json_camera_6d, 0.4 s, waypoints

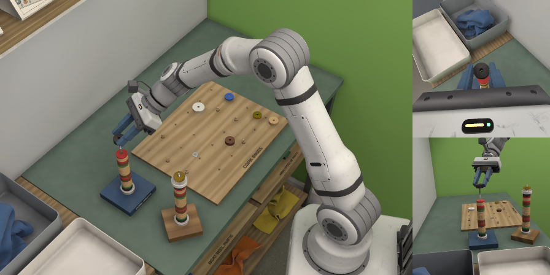R -230 -3 1470, -70 65 29, -40 -70 60, 30. Base. Camera 2175, 0 -65 -76
{"arm": {"position": [-0.230, -0.003, 1.470], "rotation": [-0.587, -0.305, -0.750, -0.398, -0.698, 0.595], "gripper": 0.030}, "base": [0.000, 0.000, 0.000]}

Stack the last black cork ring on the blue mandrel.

{"arm": {"position": [-0.231, 0.003, 1.477], "rotation": [-0.587, -0.304, -0.750, -0.398, -0.698, 0.595], "gripper": 0.001}, "base": [0.000, 0.000, 0.000]}
